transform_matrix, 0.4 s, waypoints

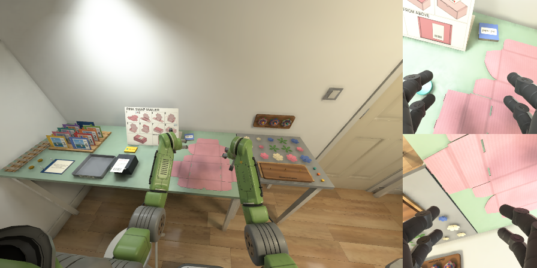R 624 -152 172, 50 -9 -86, 35 93 11, 80, tips 18 -48 147, 18 48 147, -18 48 147, -18 -48 147. L 693 201 171, 63 6 -78, 21 -97 9, 100, tips 18 58 147, 18 -58 147, -18 -58 147, -18 58 147. Base. Camera 112 8 786, 76 5 -65, 6 -100 0
right matrix: -0.795 0.349 0.496 0.624 0.355 0.931 -0.087 -0.152 -0.492 0.107 -0.864 0.172; gripper: 0.080; thumb: 0.018 -0.048 0.147; index: 0.018 0.048 0.147; middle: -0.018 0.048 0.147; ring: -0.018 -0.048 0.147
left matrix: 0.752 0.209 0.625 0.693 0.217 -0.974 0.063 0.201 0.622 0.088 -0.778 0.171; gripper: 0.100; thumb: 0.018 0.058 0.147; index: 0.018 -0.058 0.147; middle: -0.018 -0.058 0.147; ring: -0.018 0.058 0.147
base: 0.000 0.000 0.000

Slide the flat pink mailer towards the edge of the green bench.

right matrix: -0.797 0.350 0.492 0.630 0.356 0.931 -0.086 -0.154 -0.488 0.106 -0.867 0.168; gripper: 0.081; index: 0.018 0.049 0.147; middle: -0.018 0.049 0.147; ring: -0.018 -0.049 0.147
left matrix: 0.755 0.209 0.621 0.699 0.217 -0.974 0.064 0.199 0.619 0.086 -0.781 0.168
base: 0.001 0.000 0.000
